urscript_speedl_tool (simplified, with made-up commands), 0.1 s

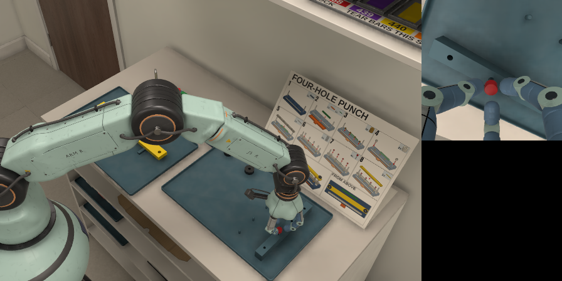R 185 1053 677, 0 100 0, 69 0 73, 21, tips 0 -19 147, 16 9 147, -16 9 146. Base. Camera 1125, 0 73 69, 100 0 0

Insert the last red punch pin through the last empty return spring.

speedl(in_tool([-0.003, 0.002, 0.053, 0.00, 0.00, 0.00]), a=5)
rq_move(216)
set_thumb([0.000, 0.000, 0.000])
set_index([0.000, 0.000, 0.000])
set_middle([0.000, 0.000, 0.000])
set_base([0.000, 0.000, 0.00])
